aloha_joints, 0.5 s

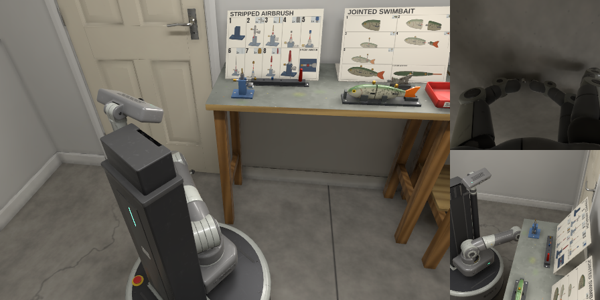R joints -69 79 -11 55 0 56 135, 370 627 18, 0 -1 -100, -5 -100 1, 15, tips 0 -20 158, 30 119 162, 0 18 160, -30 125 157. Torso joints 107. Base. Camera -343 -645 1471, 51 60 -62, 73 -68 -7
[-1.209, 1.372, -0.200, 0.959, 0.004, 0.977, 2.348, 0.10, 0.000, -0.020, 0.158, 0.030, 0.119, 0.162, 0.000, 0.018, 0.160, -0.030, 0.125, 0.157, 0.107, 0.000, 0.000, 0.000]

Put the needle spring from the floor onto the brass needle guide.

[-1.208, 1.390, -0.199, 0.945, 0.007, 0.971, 2.351, 0.09, 0.000, -0.020, 0.158, 0.030, 0.124, 0.156, 0.000, 0.018, 0.161, -0.030, 0.126, 0.156, 0.107, 0.000, 0.000, 0.000]
